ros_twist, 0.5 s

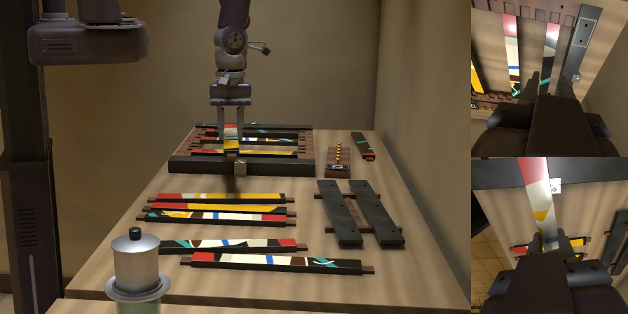R 330 -139 128, 0 -2 -100, 98 -22 0, 34. L 454 294 152, 0 0 -100, 36 93 0, 41. Base. Camera 8 -1497 456, 23 94 -26, 97 -24 0

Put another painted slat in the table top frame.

right_twist: {linear: {x: 0.056, y: 0.126, z: 0.006}, angular: {x: 0.01, y: 0.00, z: 0.75}}
right_gripper: {position: 0.024}
left_twist: {linear: {x: 0.000, y: 0.001, z: 0.000}, angular: {x: 0.00, y: 0.00, z: 0.00}}
left_gripper: {position: 0.041}
cmd_vel: {linear: {x: 0.000, y: 0.000}, angular: {z: 0.000}}
